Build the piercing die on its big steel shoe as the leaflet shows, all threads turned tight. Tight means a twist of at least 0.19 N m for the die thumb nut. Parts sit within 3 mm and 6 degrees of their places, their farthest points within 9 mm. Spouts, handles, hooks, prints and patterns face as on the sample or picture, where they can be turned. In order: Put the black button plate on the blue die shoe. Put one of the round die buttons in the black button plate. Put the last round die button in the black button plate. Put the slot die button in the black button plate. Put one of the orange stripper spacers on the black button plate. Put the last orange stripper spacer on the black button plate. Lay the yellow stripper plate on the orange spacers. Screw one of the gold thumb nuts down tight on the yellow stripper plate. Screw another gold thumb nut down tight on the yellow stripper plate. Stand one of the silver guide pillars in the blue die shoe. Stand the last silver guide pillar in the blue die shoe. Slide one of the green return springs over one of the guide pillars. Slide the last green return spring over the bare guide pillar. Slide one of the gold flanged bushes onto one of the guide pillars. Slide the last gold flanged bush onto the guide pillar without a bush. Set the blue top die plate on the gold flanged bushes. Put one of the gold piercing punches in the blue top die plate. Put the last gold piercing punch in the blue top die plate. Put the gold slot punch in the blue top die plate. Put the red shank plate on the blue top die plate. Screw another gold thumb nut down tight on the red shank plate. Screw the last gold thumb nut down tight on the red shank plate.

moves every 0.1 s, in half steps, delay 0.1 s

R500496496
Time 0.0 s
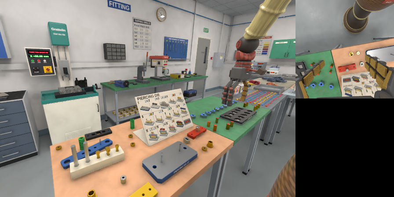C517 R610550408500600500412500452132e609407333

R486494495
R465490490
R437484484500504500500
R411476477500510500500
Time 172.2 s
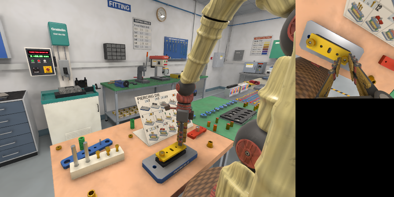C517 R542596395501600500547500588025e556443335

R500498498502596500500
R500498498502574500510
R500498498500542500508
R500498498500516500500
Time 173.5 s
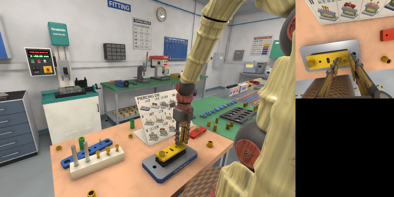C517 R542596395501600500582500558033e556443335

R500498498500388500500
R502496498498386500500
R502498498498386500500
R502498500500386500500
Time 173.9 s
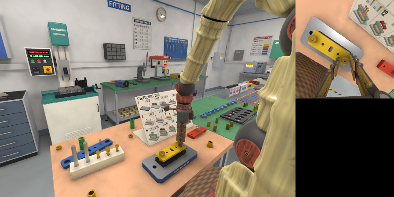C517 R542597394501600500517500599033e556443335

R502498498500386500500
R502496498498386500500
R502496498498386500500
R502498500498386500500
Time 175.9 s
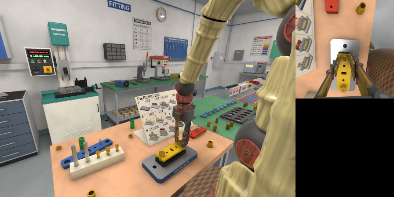C517 R542597395501600500575499434034e556442335

R500498500500404500500
R500498498500424500500
R502496498500458500500
R502496498500486500500
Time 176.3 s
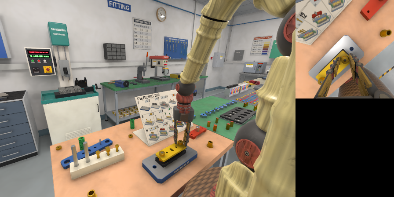C517 R542597395500600500600500497033e556442335

R502498498500498500500
R502498500500500500466
hold
hold
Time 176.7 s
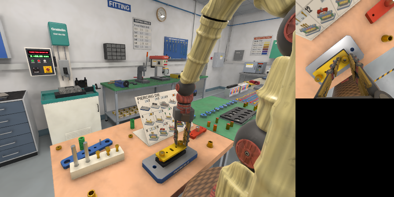C517 R542597395501600500600499504034e556442335

hold
hold
hold
hold
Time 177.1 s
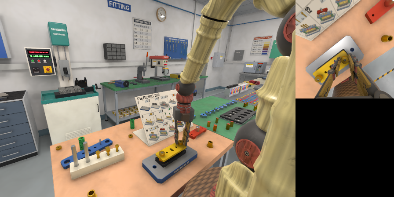C517 R542597395501600500600499503026e556442335

hold
hold
hold
hold
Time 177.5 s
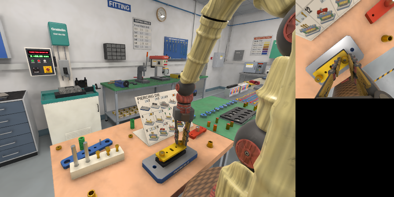C517 R542597395501600500600499503026e556442335

hold
R502498498500528500500
R502498498500558500500
R502498498500586500500
R502498498500604500500
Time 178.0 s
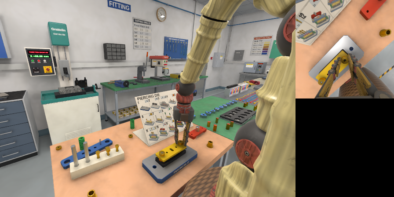C517 R542597395501600500599499483025e556442335

R502498498502612500500
R502498496502614500500
R502498496502614500500
R502498496502614500500
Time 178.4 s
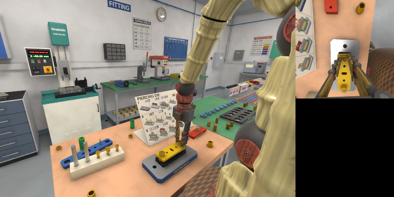C517 R542597395501600500558499419025e556442335

R502498496502614500500
R502498496502616500500
R502498496502616500500
R502498496502614500500
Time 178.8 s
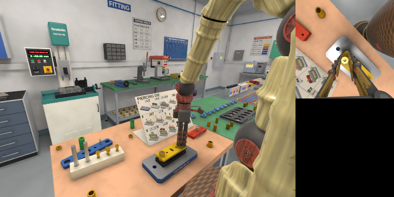C517 R542597395501600499479499402025e556442335

R500498496502614498500
R500498496502614498500
R500498496502614498500
R500498496502614498500
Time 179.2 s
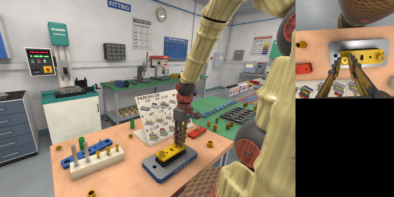C517 R542597395500600499414500449025e556443336

R500498496502616498500
R500498496502616498500
R500498496502614498500
R500498496502614498500
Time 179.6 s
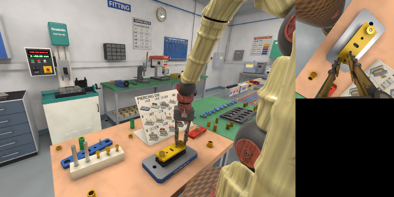C517 R542597395499600500405500530025e556443335

R500498496500614498500
R500498498500614498500
R500498498500614498500
R500498498500614500500
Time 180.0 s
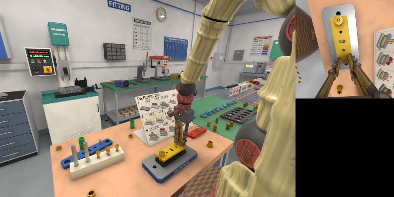C517 R542597395500600500457500590025e556443335

R500498498500616500500
R500498498500616500500
R500498498500614500500
R500498498500610500500
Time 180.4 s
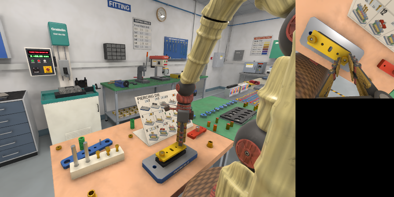C517 R542597395500600500538500592025e556443335

R500498498502596500500
R500498498502576500510
R500498498500544500508
hold
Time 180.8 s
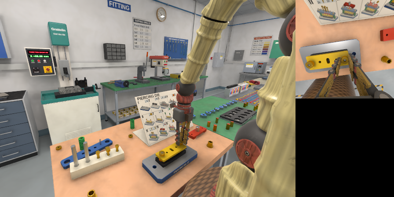C517 R542597395500600500588500547025e556443335

hold
hold
hold
hold
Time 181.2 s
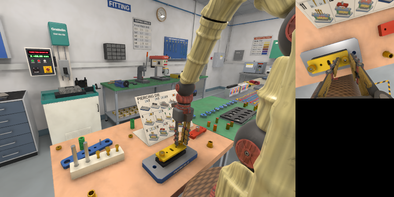C517 R542597395500600500591500540034e556443335

hold
R502496498500472500500
R502496498500442500500
R502496498500414500500
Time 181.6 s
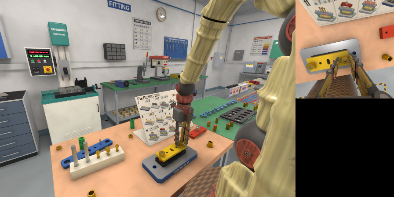C517 R542597395500600500585500552034e556443335

R502498498500396500500
R502498500500388500500
R502498500500386500500
R502498498498386500500
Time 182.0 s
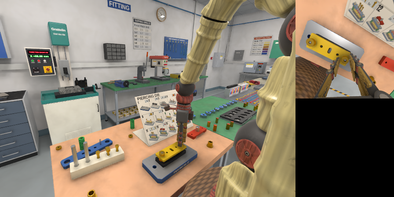C517 R542597395501600500527500596034e556443335

R502498498498386500500
R502496498498386500500
R502496498500386500500
R502498498500386500500
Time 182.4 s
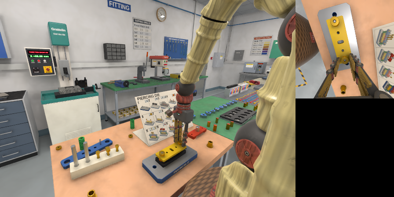C517 R542597395501600500447501585034e556443335

R502498498498386500500
R502498500498386500500
R500496500498386500500
R502496498500386500500
